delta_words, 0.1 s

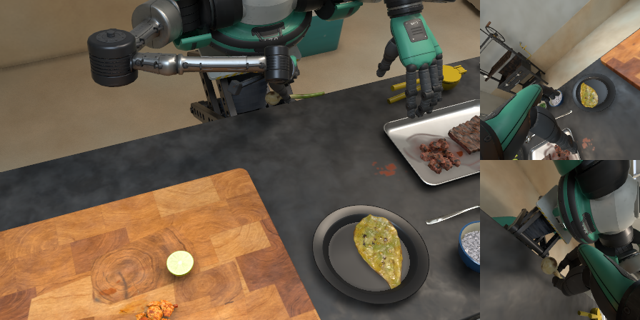R 122 865 992, 39 92 9, -21 -1 98, 2, tips 15 35 124, 16 60 125, 7 45 63, -10 42 57, -22 41 51. L 297 648 758, 0 100 0, -34 0 94, 96, tips 15 12 123, 21 -106 124, 4 -106 125, -13 -107 122, -28 -104 102. Camera 935, 1 74 67, 100 -1 0

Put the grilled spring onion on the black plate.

R right 1 up 3 near 1 close 2t502513496i502487496m500500500r500501499l500501500 L right 0
